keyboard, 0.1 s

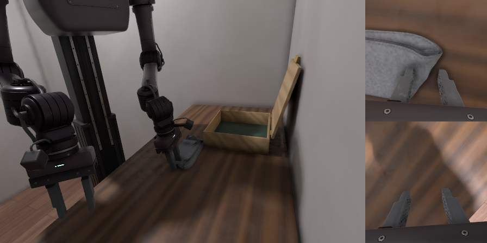R -248 301 304, 5 99 -16, -95 0 -31, 46. L -55 385 576, 16 99 3, -37 9 -92, 35. Base. Camera 403, -3 37 93, 100 8 0

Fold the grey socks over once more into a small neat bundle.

L> d2 w3 x21
